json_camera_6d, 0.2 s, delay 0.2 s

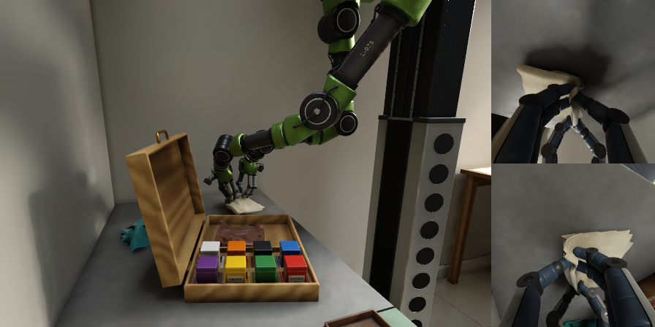R -5 129 1083, -13 99 3, 68 11 -73, 0, tips 0 -8 144, 12 8 146, -12 8 145. L -63 140 1030, 23 91 35, -61 -15 78, 0, tips 0 7 143, 12 -8 146, -12 -7 145. Base. Camera 399, 0 -98 -22
{"right": {"position": [-0.005, 0.129, 1.083], "rotation": [0.726, 0.074, 0.684, 0.675, 0.109, -0.729], "gripper": 0.000, "thumb": [0.000, -0.008, 0.144], "index": [0.012, 0.008, 0.146], "middle": [-0.012, 0.008, 0.145]}, "left": {"position": [-0.063, 0.140, 1.030], "rotation": [-0.759, 0.392, -0.520, -0.610, -0.150, 0.778], "gripper": 0.000, "thumb": [0.000, 0.007, 0.143], "index": [0.012, -0.008, 0.146], "middle": [-0.012, -0.007, 0.145]}, "base": [0.000, 0.000, 0.000]}

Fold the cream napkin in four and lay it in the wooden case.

{"right": {"position": [0.007, 0.091, 1.060], "rotation": [0.725, 0.071, 0.685, 0.669, 0.166, -0.725], "gripper": 0.000, "thumb": [0.000, -0.005, 0.143], "index": [0.012, 0.005, 0.145], "middle": [-0.012, 0.006, 0.144]}, "left": {"position": [-0.051, 0.103, 1.008], "rotation": [-0.762, 0.384, -0.522, -0.620, -0.199, 0.758], "gripper": 0.000, "thumb": [0.000, 0.004, 0.142], "index": [0.012, -0.005, 0.145], "middle": [-0.012, -0.004, 0.144]}, "base": [0.000, 0.000, 0.000]}
